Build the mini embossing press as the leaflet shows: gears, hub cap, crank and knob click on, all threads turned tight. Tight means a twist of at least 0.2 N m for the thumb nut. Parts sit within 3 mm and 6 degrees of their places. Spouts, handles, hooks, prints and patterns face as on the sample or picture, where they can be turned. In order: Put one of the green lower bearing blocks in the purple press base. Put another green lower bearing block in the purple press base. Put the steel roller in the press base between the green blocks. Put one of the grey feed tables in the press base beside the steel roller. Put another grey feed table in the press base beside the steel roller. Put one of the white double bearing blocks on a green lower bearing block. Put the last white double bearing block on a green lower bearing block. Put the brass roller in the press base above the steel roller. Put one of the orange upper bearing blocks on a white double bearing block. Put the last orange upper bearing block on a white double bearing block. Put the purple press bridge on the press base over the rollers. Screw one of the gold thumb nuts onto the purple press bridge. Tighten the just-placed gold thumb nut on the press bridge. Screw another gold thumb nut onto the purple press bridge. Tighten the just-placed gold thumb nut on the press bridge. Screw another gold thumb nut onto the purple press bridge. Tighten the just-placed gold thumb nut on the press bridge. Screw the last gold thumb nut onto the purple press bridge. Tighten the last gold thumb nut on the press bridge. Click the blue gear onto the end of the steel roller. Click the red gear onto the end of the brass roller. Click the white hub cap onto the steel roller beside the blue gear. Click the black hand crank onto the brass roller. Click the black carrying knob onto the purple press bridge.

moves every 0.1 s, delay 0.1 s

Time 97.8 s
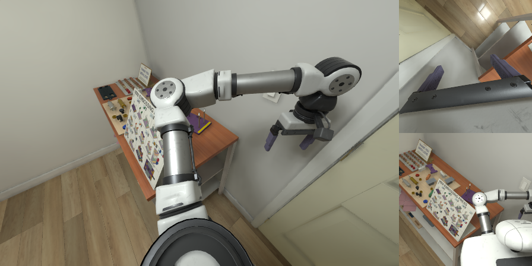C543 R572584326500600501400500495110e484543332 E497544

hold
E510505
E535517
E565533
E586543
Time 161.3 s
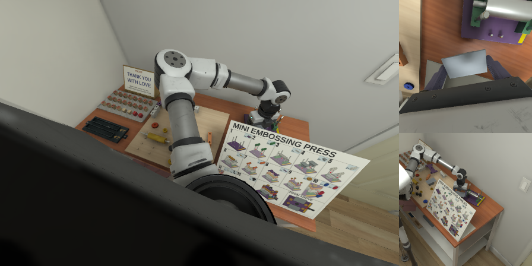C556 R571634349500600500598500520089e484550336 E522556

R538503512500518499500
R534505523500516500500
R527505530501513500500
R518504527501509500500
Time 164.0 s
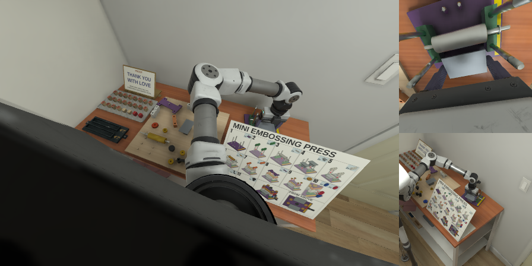C556 R590644362500600501599500488089e506562342 E522556

hold
R500500500500500500510
hold
hold
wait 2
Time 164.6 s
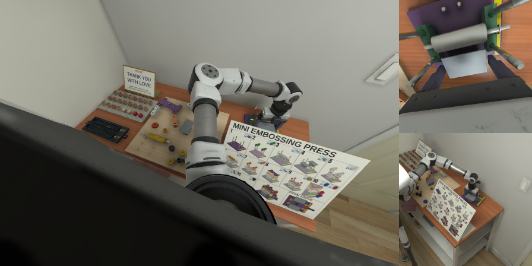C556 R590644362500600501599500488099e506562342 E522556

hold
R500492501
R500482501
R500472500
R500467499
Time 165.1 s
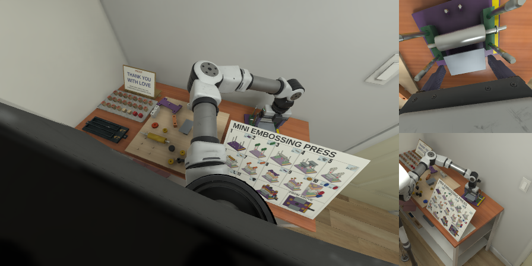C556 R590640362500600501599500488099e506560342 E522556

R500464500
R498465501499501500511
R489471501499505500500
R479478501500510500500
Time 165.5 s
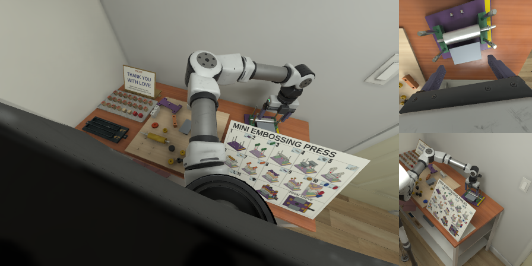C556 R589625362500600501599500487099e504553340 E522556

R468486500500515500500
R462493501500518500500
R459496501499520500500
R458497501499521500500
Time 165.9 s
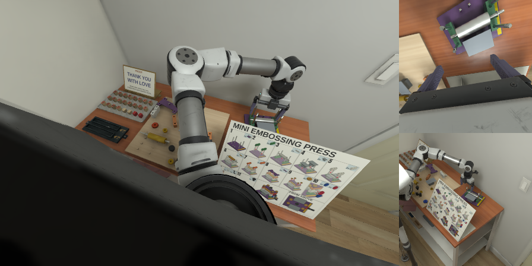C556 R576620362500600501594500465110e492549338 E522556

R458498501499520500500
R459498501500520500500
R459499501500520501500
R458499501500520501500
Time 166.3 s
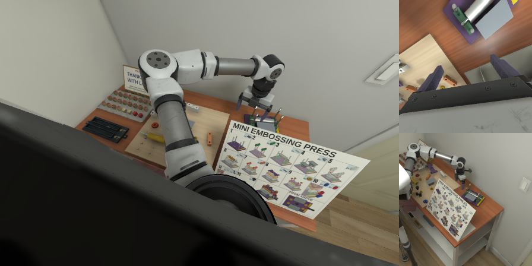C556 R559619363500600501580500439110e477549333 E522556

R458499500499520500500
R458499500499520500500
R459500501500520500500e467508481
R459500501500520500500
